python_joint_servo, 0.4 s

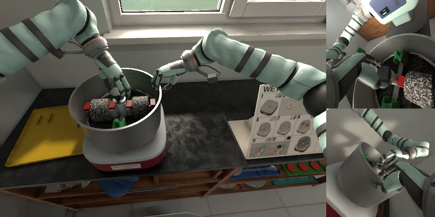R joints 82 53 -60 90 150 -65 -38, 504 -29 253, -4 37 -93, -11 92 37, 0, tips 13 32 103, 18 44 105, 3 44 105. L joints 92 50 -61 79 164 -113 -35, 490 103 269, -1 3 -100, 60 80 1, 37, tips 14 -15 104, 18 -65 105, 3 -64 105. Torso joints 222. Base. Camera 157 -8 563, 66 -7 -75, -8 -100 1
right.servo_j([1.428, 0.928, -1.050, 1.572, 2.615, -1.137, -0.669])
right.gripper.move(0.000)
right.move_thumb(0.013, 0.032, 0.103)
right.move_index(0.018, 0.044, 0.105)
right.move_middle(0.003, 0.044, 0.105)
left.servo_j([1.601, 0.869, -1.068, 1.386, 2.862, -1.979, -0.619])
left.gripper.move(0.037)
left.move_thumb(0.014, -0.015, 0.104)
left.move_index(0.018, -0.065, 0.105)
left.move_middle(0.003, -0.064, 0.105)
torso.move(0.222)
base.move(0.000, 0.000, 0.000)

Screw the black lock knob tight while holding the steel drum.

right.servo_j([1.428, 0.927, -1.050, 1.570, 2.616, -1.137, -0.669])
right.move_thumb(0.014, 0.045, 0.099)
right.move_index(0.017, 0.037, 0.102)
right.move_middle(0.004, 0.036, 0.101)
left.servo_j([1.601, 0.874, -1.069, 1.389, 2.856, -1.966, -0.609])
left.gripper.move(0.023)
left.move_index(0.019, -0.065, 0.105)
left.move_middle(0.002, -0.064, 0.105)
base.move(0.000, 0.000, -0.001)
